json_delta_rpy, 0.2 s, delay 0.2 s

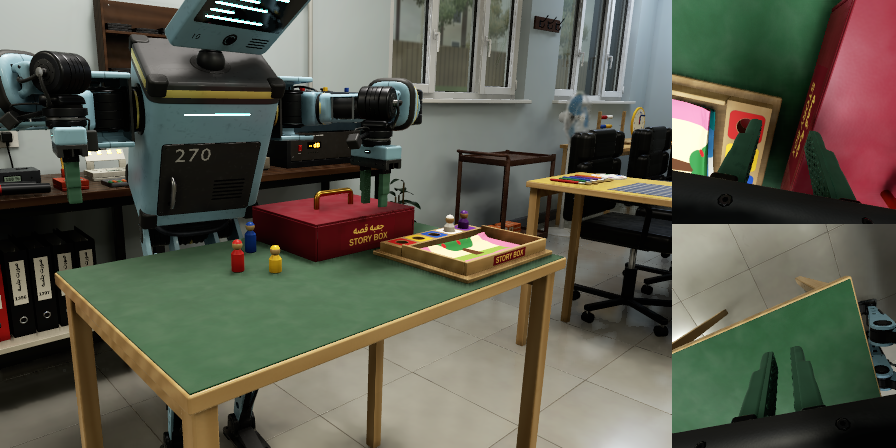R 470 -364 172, 0 1 -100, -100 -1 0, 15. L 544 225 127, -1 0 -100, -98 -18 1, 43. Base. Camera 1509 -438 343, -84 49 -23, 50 86 1

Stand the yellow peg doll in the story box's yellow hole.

{"left": {"position": {"x": 0.8, "y": -47.9, "z": -0.7}}}
